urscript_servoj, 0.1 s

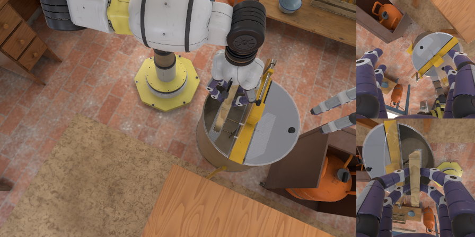R joints 122 -7 -98 67 -58 86 13, 646 214 1080, 6 11 -99, -52 -85 -13, 23, tips 29 -25 233, 29 23 232, -29 23 232, -29 -25 233. L joints 129 31 -112 46 114 -112 110, 812 525 1233, 0 0 -100, 11 -99 0, 202, tips 29 117 235, 29 -117 235, -29 -117 235, -29 117 235. Torso joints 492. Camera 958 -29 1825, -31 4 -95, 14 99 0
servoj([2.1319, -0.1148, -1.7022, 1.1612, -1.0101, 1.4962, 0.2333]) # right
rq_move(226) # right
set_thumb([0.029, -0.025, 0.233]) # right
set_index([0.029, 0.023, 0.232]) # right
set_middle([-0.029, 0.023, 0.232]) # right
set_ring([-0.029, -0.025, 0.233]) # right
servoj([2.2508, 0.5470, -1.9579, 0.8098, 1.9950, -1.9512, 1.9113]) # left
rq_move(0) # left
set_thumb([0.029, 0.117, 0.235]) # left
set_index([0.029, -0.117, 0.235]) # left
set_middle([-0.029, -0.117, 0.235]) # left
set_ring([-0.029, 0.117, 0.235]) # left
set_torso([0.492])

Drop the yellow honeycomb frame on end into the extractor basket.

servoj([2.1183, -0.1055, -1.7041, 1.1799, -1.0142, 1.4779, 0.2402]) # right
rq_move(245) # right
set_thumb([0.029, 0.004, 0.219]) # right
set_index([0.029, -0.014, 0.215]) # right
set_middle([-0.029, -0.014, 0.214]) # right
set_ring([-0.029, 0.012, 0.215]) # right
servoj([2.2516, 0.5479, -1.9576, 0.8122, 1.9950, -1.9511, 1.9130]) # left
